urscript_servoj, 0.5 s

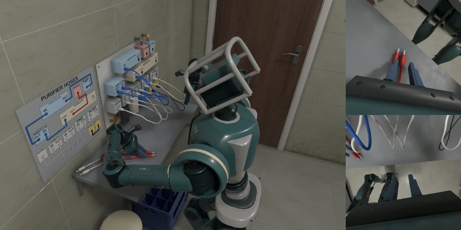R joints 144 92 -116 135 103 -103 37, 300 -344 1052, 17 1 -99, 14 -99 1, 28. L joints 73 10 -85 67 114 -86 -92, 414 -54 869, -53 -36 -77, -56 83 0, 28. Torso joints 370. Base. Camera -95 795 1763, 32 -77 -56, -92 -39 1
servoj([2.5128, 1.6032, -2.0243, 2.3642, 1.7930, -1.7977, 0.6526]) # right
rq_move(191) # right
servoj([1.2788, 0.1685, -1.4834, 1.1734, 1.9813, -1.4924, -1.6042]) # left
rq_move(190) # left
set_torso([0.370])
set_base([0.000, 0.000, 0.0000])

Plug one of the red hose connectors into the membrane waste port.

servoj([1.2538, 0.1731, -1.4806, 1.1175, 1.9689, -1.5021, -1.6712]) # left
